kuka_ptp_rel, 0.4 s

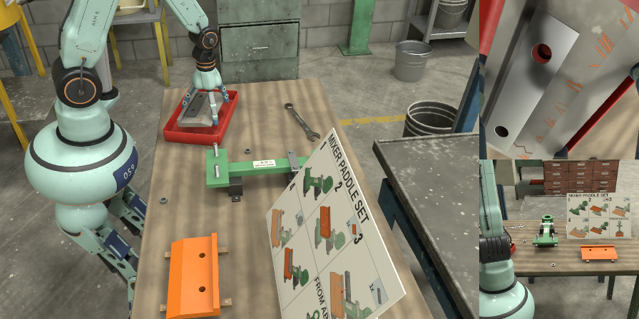R joints -40 16 128 -7 31 44, 259 238 65, -5 0 -100, 100 3 -5, 142, tips 0 -84 147, 69 44 146, -71 44 146. Torso joints 274. Base. Camera 683 -879 783, -22 75 -62, 97 24 -4

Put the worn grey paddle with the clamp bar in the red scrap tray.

PTP_REL {A1 0.57, A2 5.15, A3 0.71, A4 -1.17, A5 -5.89, A6 0.78}
GRIP(135.6)
